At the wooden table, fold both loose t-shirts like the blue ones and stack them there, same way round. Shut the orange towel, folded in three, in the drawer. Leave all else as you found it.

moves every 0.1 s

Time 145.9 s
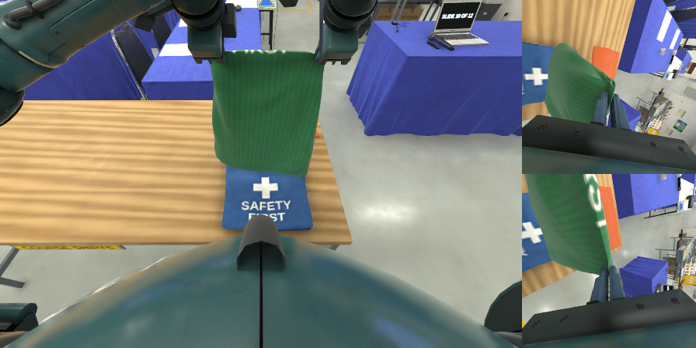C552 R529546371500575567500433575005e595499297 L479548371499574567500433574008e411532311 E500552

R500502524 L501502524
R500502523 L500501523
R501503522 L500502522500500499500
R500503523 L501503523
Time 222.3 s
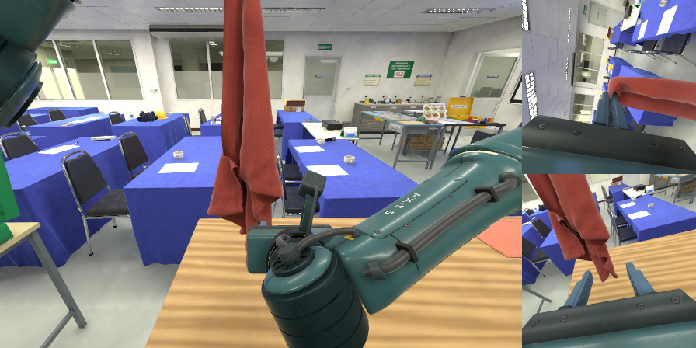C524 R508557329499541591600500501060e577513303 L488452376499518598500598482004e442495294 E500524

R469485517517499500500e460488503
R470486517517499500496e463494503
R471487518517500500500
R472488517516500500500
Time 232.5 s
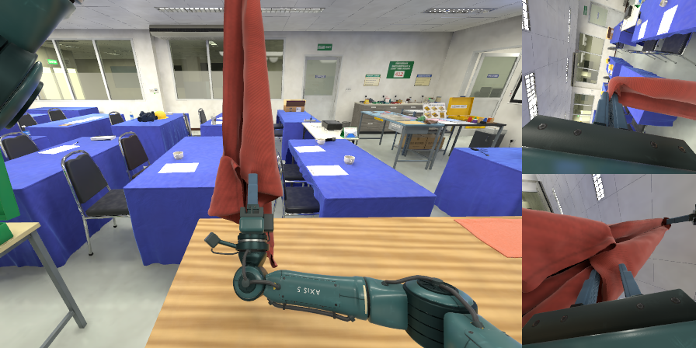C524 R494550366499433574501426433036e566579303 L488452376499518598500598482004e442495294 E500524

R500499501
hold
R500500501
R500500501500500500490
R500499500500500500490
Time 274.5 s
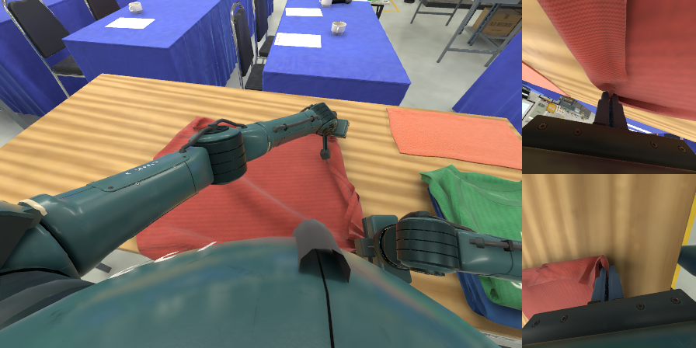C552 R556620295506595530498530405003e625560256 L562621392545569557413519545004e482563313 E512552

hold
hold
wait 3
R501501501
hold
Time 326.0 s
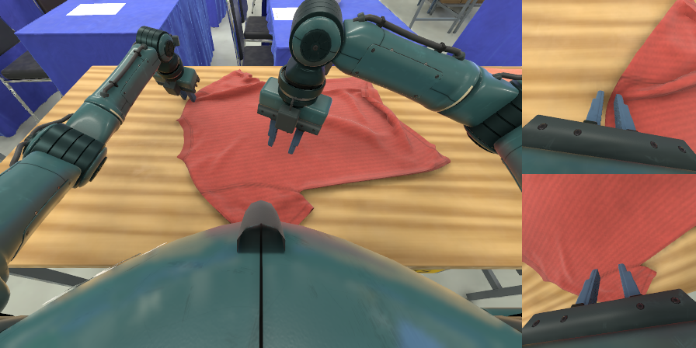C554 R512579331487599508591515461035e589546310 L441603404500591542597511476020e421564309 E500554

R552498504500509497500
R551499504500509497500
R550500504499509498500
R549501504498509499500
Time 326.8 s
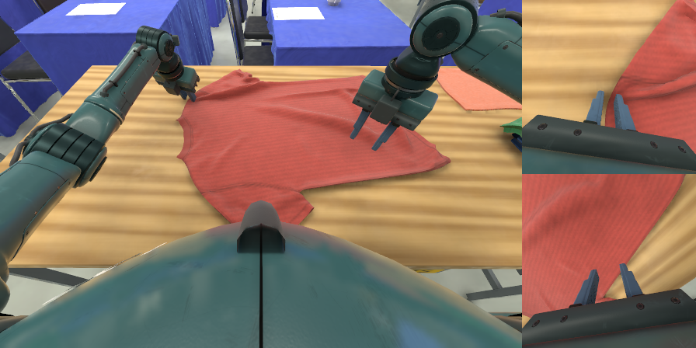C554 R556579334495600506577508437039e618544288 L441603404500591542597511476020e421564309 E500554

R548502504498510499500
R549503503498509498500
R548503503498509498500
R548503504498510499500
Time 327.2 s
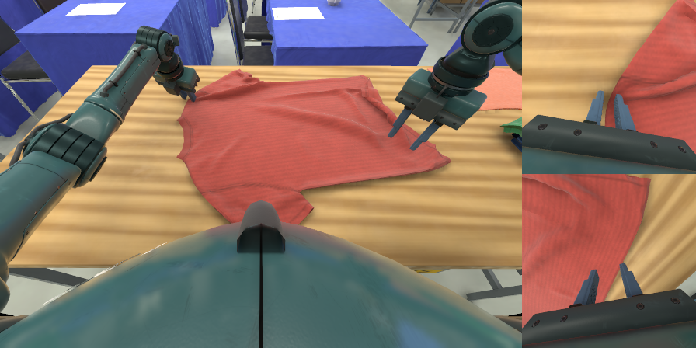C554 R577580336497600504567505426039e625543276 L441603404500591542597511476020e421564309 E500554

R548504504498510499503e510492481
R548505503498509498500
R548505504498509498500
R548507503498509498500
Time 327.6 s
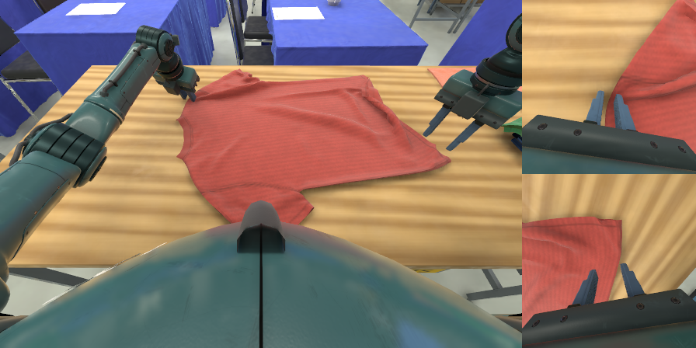C554 R599582338499600501556502417042e629540269 L441603404500591542597511476020e421564309 E500554

R537505502498507499500
R517502501
R503500501500501499500
hold
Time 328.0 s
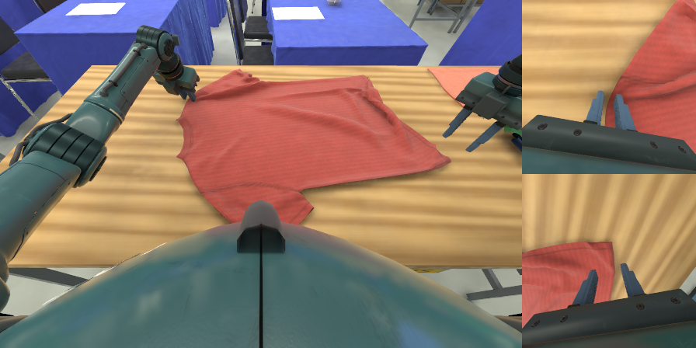C554 R609583338500600500550500413042e629540267 L441603404500591542597511476020e421564309 E500554

hold
hold
R502508507500502500500
R504516513500503500497
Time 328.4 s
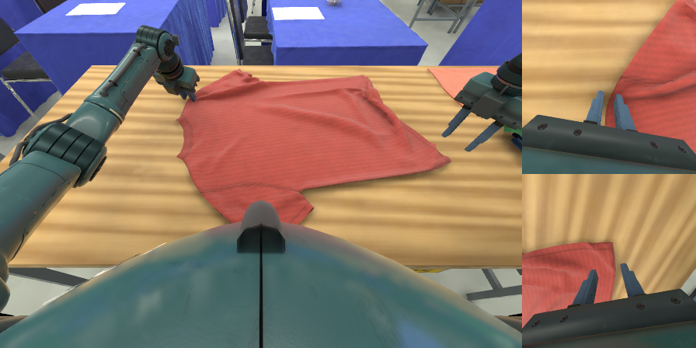C554 R609584340500600500549500413042e629541268 L441603404500591542597511476020e421564309 E500554

R504520514500504500500
R503520511501504500500
R502520507501503500500
R501521503500502500500
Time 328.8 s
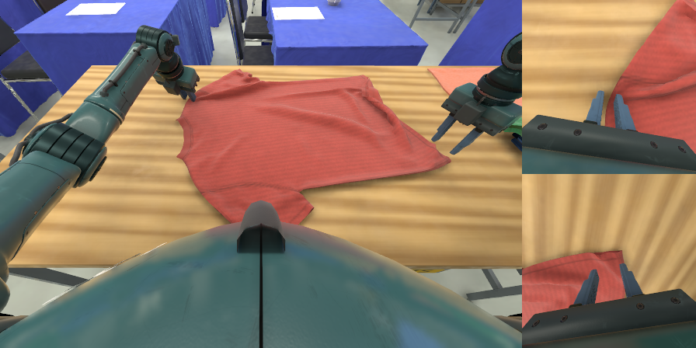C554 R611593344500600500544500410039e628544271 L441603404500591542597511476020e421564309 E500554

R501521501
R500520500
R500513500
hold
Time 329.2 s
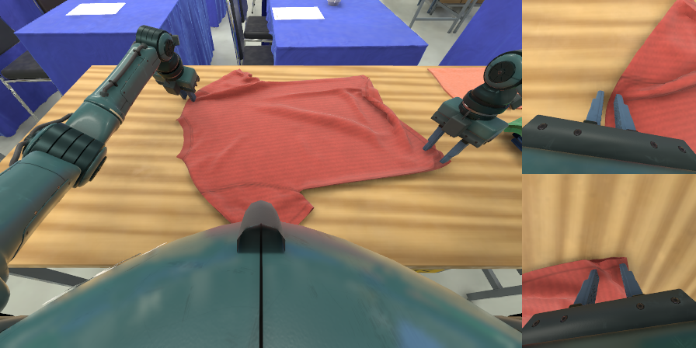C554 R611601345500600500543500410039e627546271 L441603404500591542597511476020e421564309 E500554

hold
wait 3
R500501500
R500502500
R500503500
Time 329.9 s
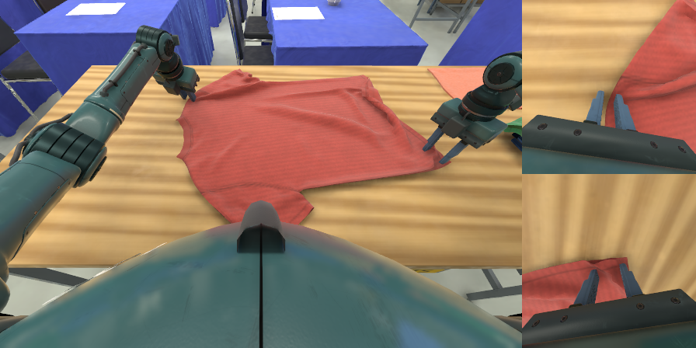C554 R611601345500600500543500410039e627546271 L441603404500591542597511476020e421564309 E500554

R500504500
R500504500
R500504500500500500494
R500504501
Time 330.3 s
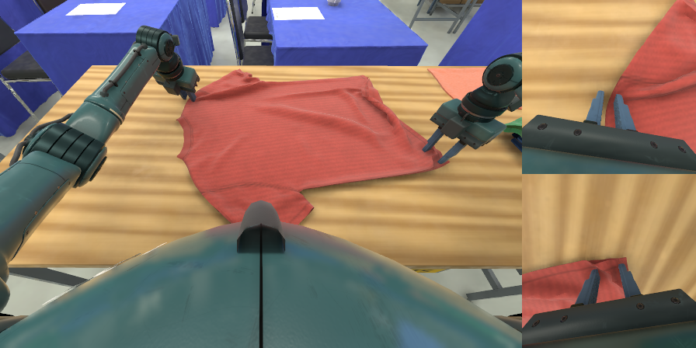C554 R611602345500600501543501410033e627546271 L441603404500591542597511476020e421564309 E500554

R500504501499500500492
R499504501
R499504501499500500494
R499504502
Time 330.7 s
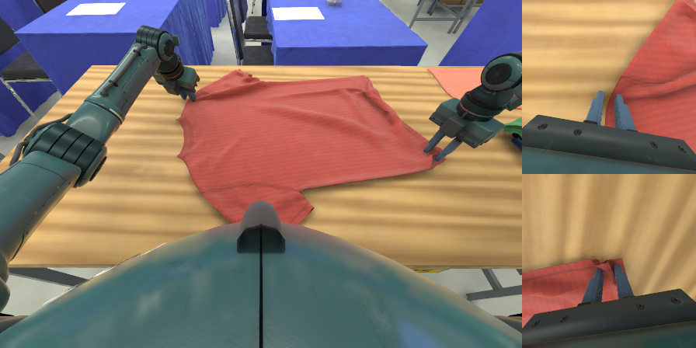C554 R610602346500600500543501410022e627546272 L441603404500591542597511476020e421564309 E500554

R499503502500500500495
R499504502
R500504501499500500494
R499504502
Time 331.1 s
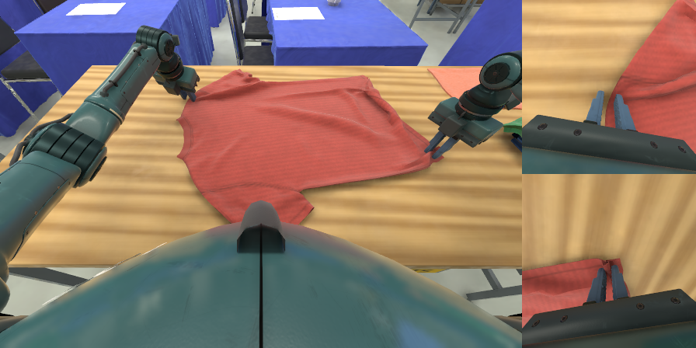C554 R610602346500600500543501410011e627546272 L441603404500591542597511476020e422564309 E500554

R499504502499500500496
R499504502
hold
R499503502500500500495
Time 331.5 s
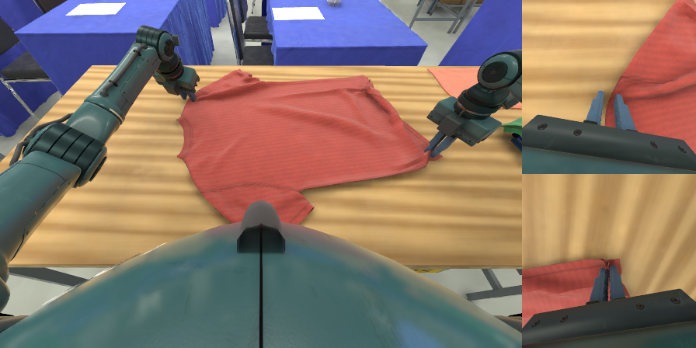C554 R610602347500600500543500410004e626547273 L441603404500591542597511476020e421564309 E500554

R499504502
hold
hold
R499503501
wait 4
R499495494500503500500
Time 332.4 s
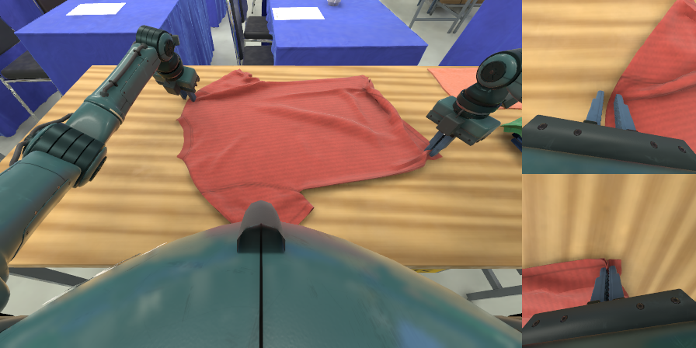C554 R610602347500600500543500410004e626547273 L441603404500591542597511476020e421564309 E500554

R497490487500506500500
R495491483500507500500
R494495482500507500500
R493498481500507500500
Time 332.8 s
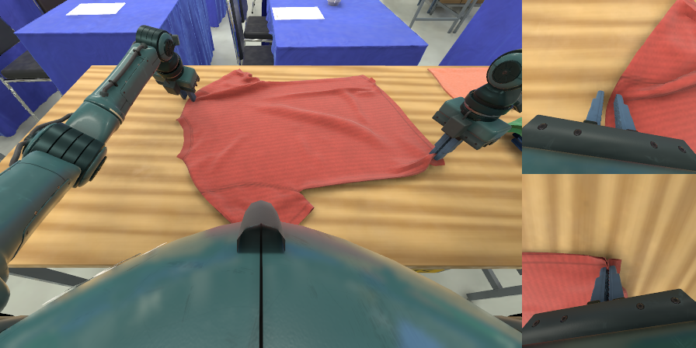C554 R608598340500600500534500406004e629545268 L441603404500591542597511476020e421564309 E500554

R491499480499507500500
R490499479499507500500
R490499479500507500500
R490500480500508500500
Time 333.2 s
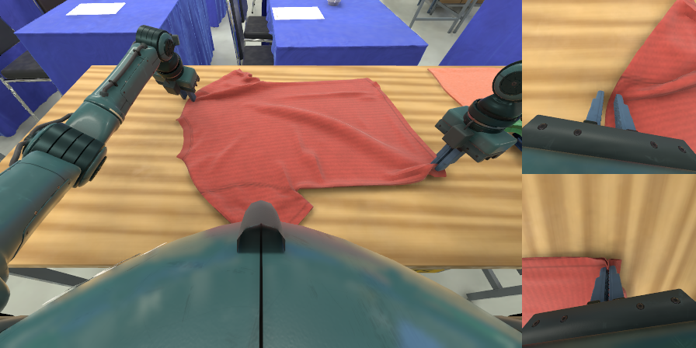C554 R604598331500600500524500403004e631543261 L441603404500591542597511476020e421564309 E500554

R490500480500508500500
R490500480500508500500
R490500480500507500500
R490501480499507500500
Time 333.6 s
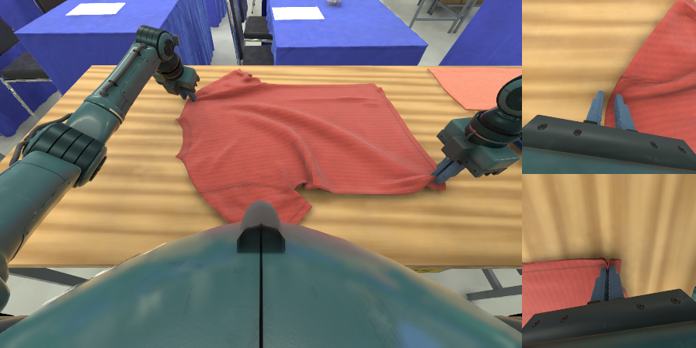C554 R599598323500600501513501401004e633540255 L441603404500591542597511476020e421564309 E500554

R490501481499508500500
R490502481500508500500
R491502482500507500500
R494501489500504500500
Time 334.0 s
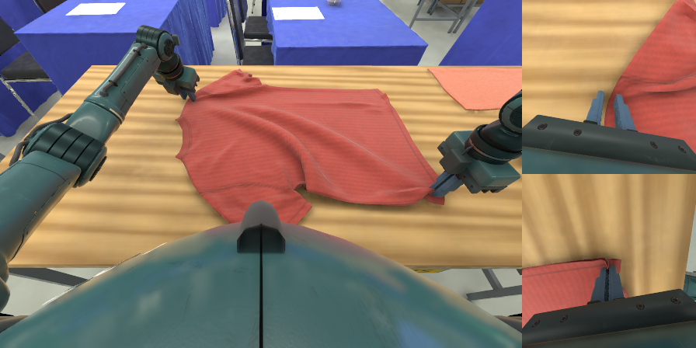C554 R595598315500600500503500400004e634538250 L441603404500591542597511476020e421564309 E500554

hold
R500500500
R500500500
hold
R500500500500501500500
hold
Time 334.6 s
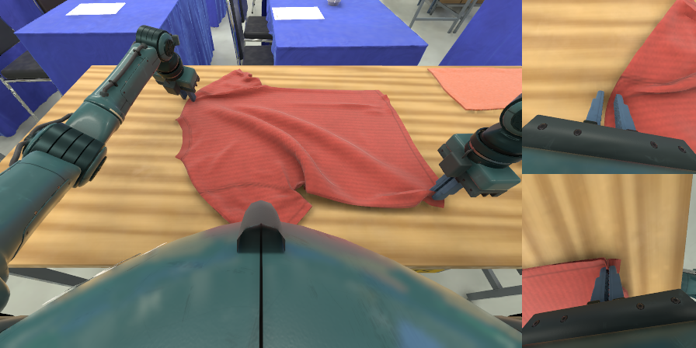C554 R594599313500600500500500400004e634538249 L441603404500591542597511476020e421564309 E500554

hold
L501481492500500500503
L503464483500500500506
L505464477499503501500
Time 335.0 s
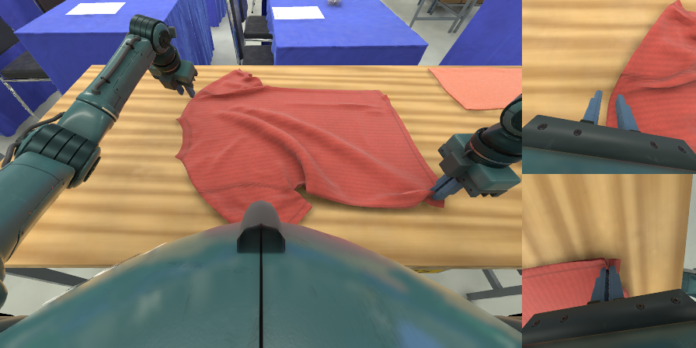C554 R594599313500600500500500400004e634538249 L442595400500591542597511476026e418564308 E500554

L507475473497507502500
L508482468495510503500
L510485463494512504503
L513487459494512504500
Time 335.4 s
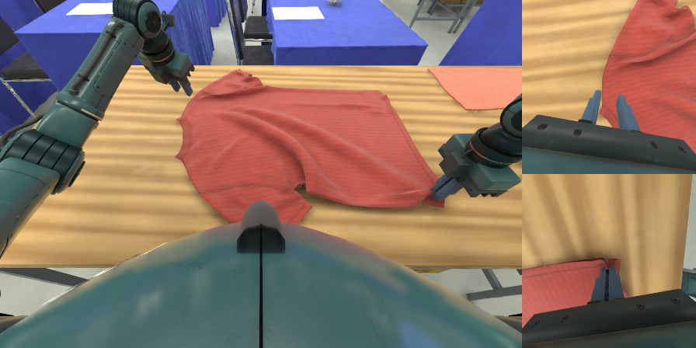C554 R594599313500600500500500400004e634538249 L445586387502593536592513463029e413564306 E500554

L514488456494512504500e487501493
L515489454494513504500e482493494
L516491451493513504504e479486495
L518492450493513504500e479481496
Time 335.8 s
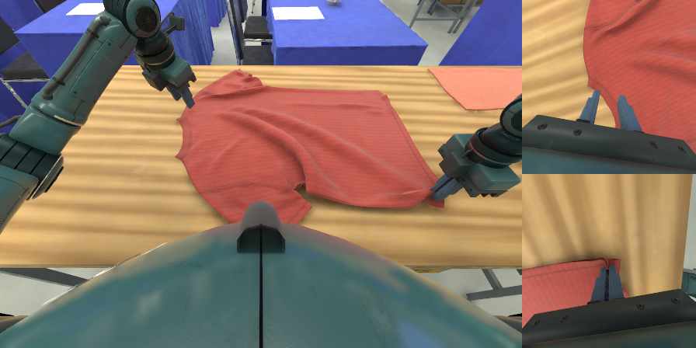C554 R594599313500600500500500400004e634538249 L452581367502596528583514446033e405562303 E500554

L519493450493513504500e483477498
L519495450493512504500e484475498
L519497451493512503504e489474500
L519498453493513503500e491473501
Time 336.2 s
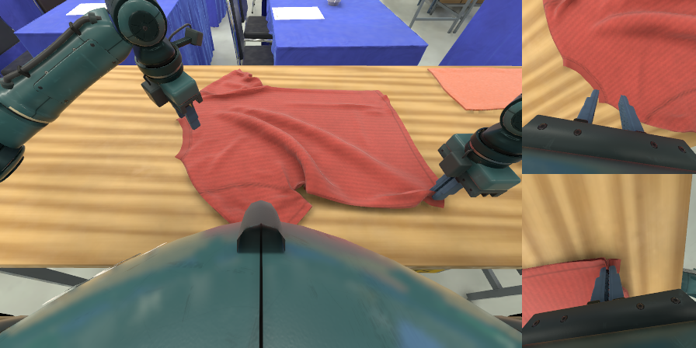C554 R594599313500600500500500400004e634538249 L460579346501598519570513430037e398552302 E500554

L520499455494513502500e494472502
L521501457494512501500e498475503
L521502458495512500500e499476503
L522502458495512499500e505486505
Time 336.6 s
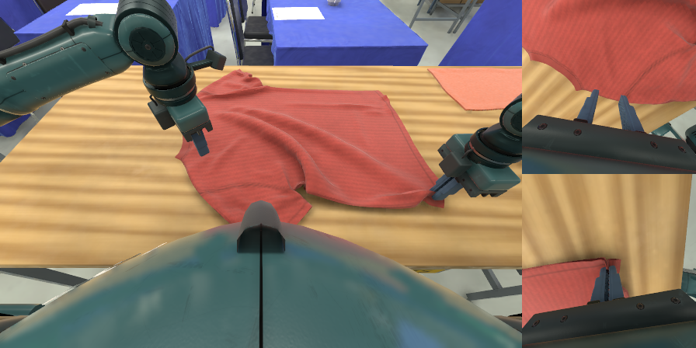C554 R594599313500600500500500400004e634538249 L468579329501599512558509419037e397541303 E500554

L522503459495512499503e510497507
L524505460495512499500
L525506460496512500500
L526507460496512500500
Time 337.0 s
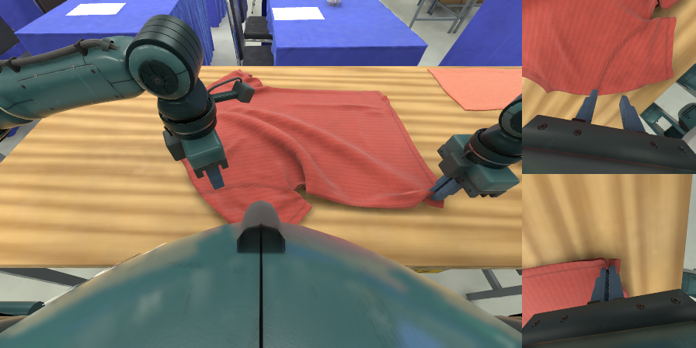C554 R594599313500600500500500400004e634538249 L480581309504600505540503408040e404541307 E500554

L526508461496512499500
L526509462495512499500
L525509465496511499500
L516506478498507500500
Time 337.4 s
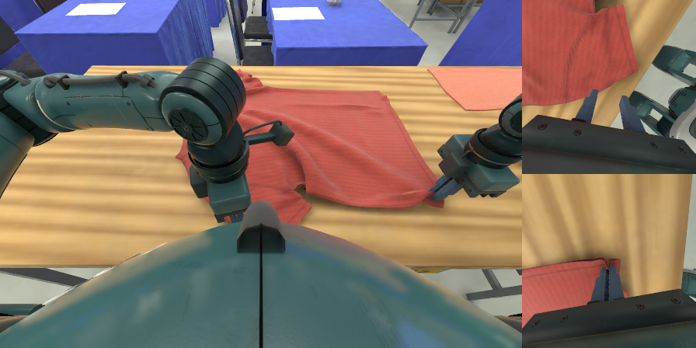C554 R594599313500600500500500400004e634538249 L491585293505600498523497403040e417545313 E500554

hold
L500500500499500499500
L500500501
hold
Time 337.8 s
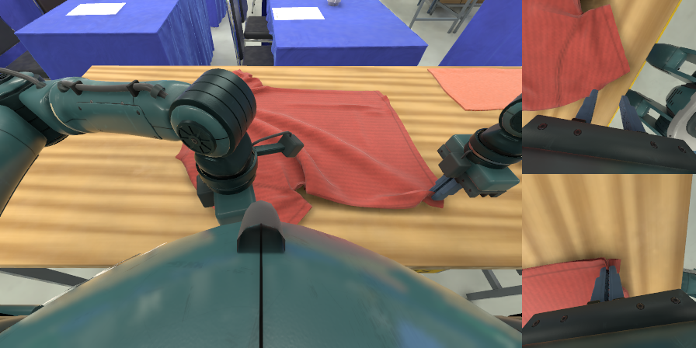C554 R594599313500600500500500400004e634538249 L493586291505600497521496402040e419545313 E500554

hold
L511506502501503501500
L521512505502506502500
L522516505502507503500
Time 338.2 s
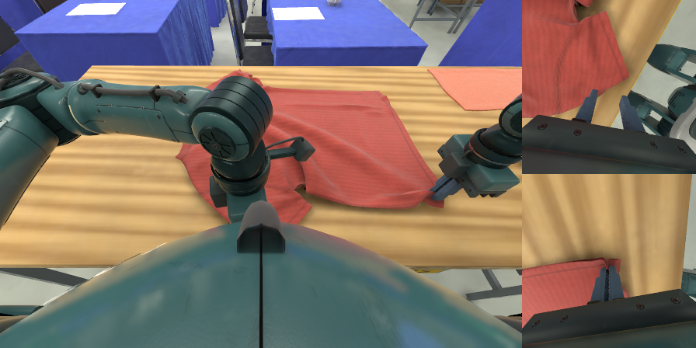C554 R594599313500600500500500400004e634538249 L496587291504600498518497402040e424546315 E500554

L518517504501507503500
L514518503501506502500
L510520503502505501500
L506523503501503501500
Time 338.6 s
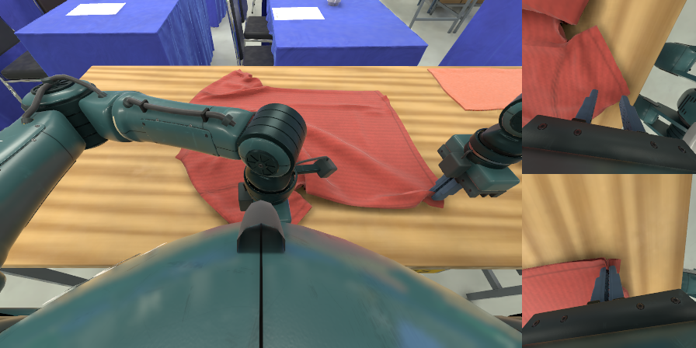C554 R594599313500600500500500400004e634538249 L504597293500600500508500400040e432549316 E500554

L504523502
L502514501
hold
L500500500500500499497
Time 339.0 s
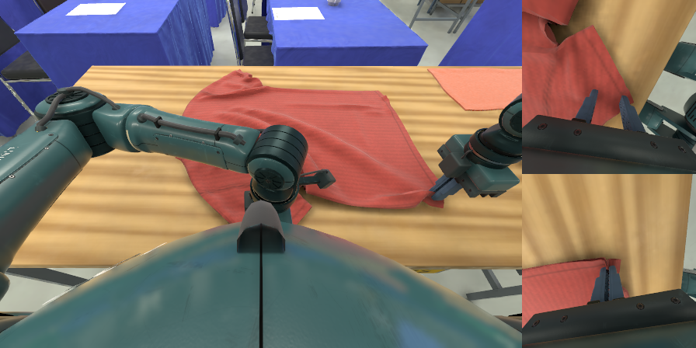C554 R594599313500600500500500400004e634538249 L505603294499600500507500400040e433552315 E500554

L500500500500500500508
hold
hold
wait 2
L500501500
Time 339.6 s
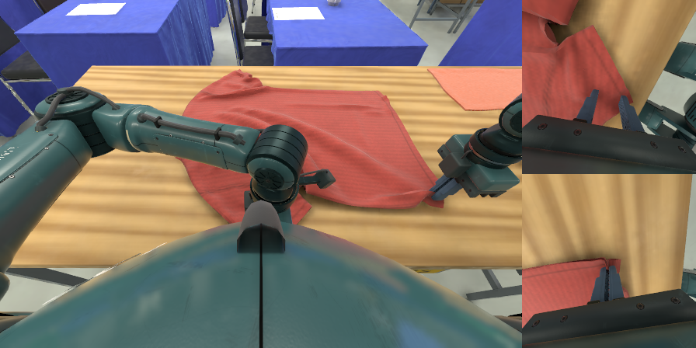C554 R594599313500600500500500400004e634538249 L505603294499600500507500400038e433552315 E500554

L500503500
L500503500
L500503500
hold
L500502500500500500495
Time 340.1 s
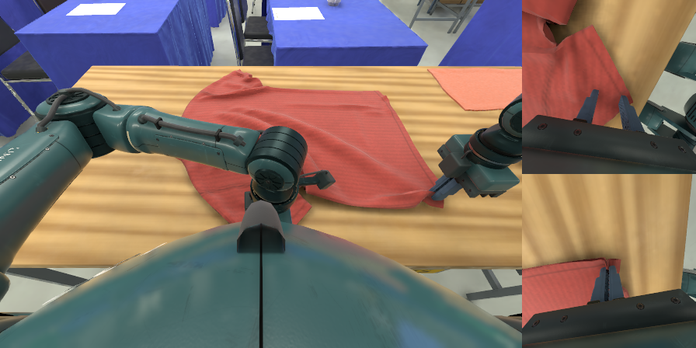C554 R594599313500600500500500400004e634538249 L505603294499600500506500400038e433553315 E500554

L500503501
L500503502501500500493
L500502503
L499502503501499500495
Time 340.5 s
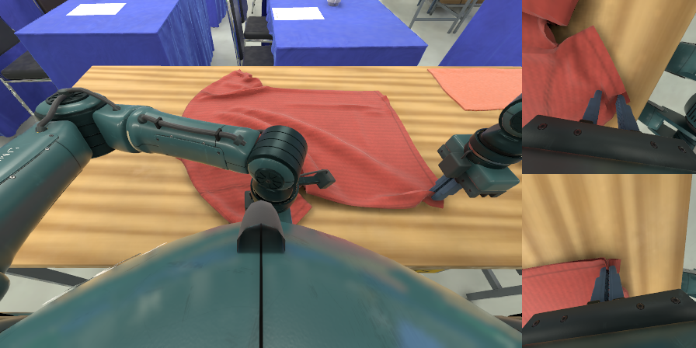C554 R594599313500600500500500400004e634538249 L505603294499600500506500400027e433553315 E500554

L499503503
L500503503500500500494
L500502503
L499502503501500500494
